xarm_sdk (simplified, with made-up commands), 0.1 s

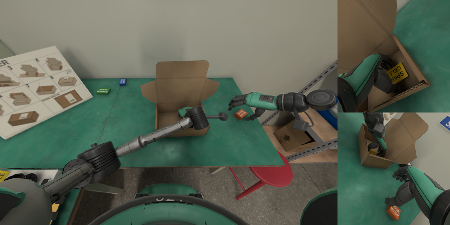R 434 -319 908, 20 12 -97, 56 80 21, 69, tips 15 5 124, 21 89 125, 4 89 125, -12 90 122, -27 88 110. L 441 -102 817, 0 1 -100, -100 -5 0, 66, tips 15 -6 124, 21 -87 125, 4 -87 125, -12 -86 122, -27 -85 109. Base. Head 0 46. Camera 124 0 1309, 62 0 -79, 0 -100 0
right.set_servo_cartesian([433.9, -318.6, 908.2, 167.9, 5.3, 143.9])
right.set_gripper_position(615)
right.move_thumb(15.0, 4.6, 124.2)
right.move_index(21.4, 89.2, 125.2)
right.move_middle(3.7, 88.8, 125.1)
right.move_ring(-12.5, 89.7, 121.7)
right.move_little(-26.5, 87.8, 109.5)
left.set_servo_cartesian([440.7, -101.6, 816.9, -180.0, 0.7, -87.0])
left.set_gripper_position(584)
left.move_thumb(14.7, -6.1, 124.4)
left.move_index(20.8, -87.1, 124.9)
left.move_middle(4.2, -87.2, 124.7)
left.move_ring(-12.1, -85.8, 121.7)
left.move_little(-27.3, -85.1, 109.4)
base.move(0.0, 0.0, 0.0)
head.move(0.0, 45.9)

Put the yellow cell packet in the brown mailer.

right.set_servo_cartesian([434.5, -318.6, 907.9, 167.9, 5.2, 143.9])
right.set_gripper_position(618)
right.move_thumb(14.8, 4.4, 124.1)
right.move_index(21.4, 89.3, 125.2)
right.move_middle(3.8, 89.0, 125.1)
right.move_little(-27.3, 91.4, 108.1)
left.set_servo_cartesian([440.7, -100.7, 813.9, -180.4, 0.9, -87.0])
left.set_gripper_position(597)
left.move_thumb(14.7, -7.1, 124.4)
left.move_index(20.8, -88.1, 125.9)
left.move_middle(4.2, -89.0, 125.0)
left.move_ring(-12.1, -86.0, 121.7)
left.move_little(-27.4, -87.6, 109.5)
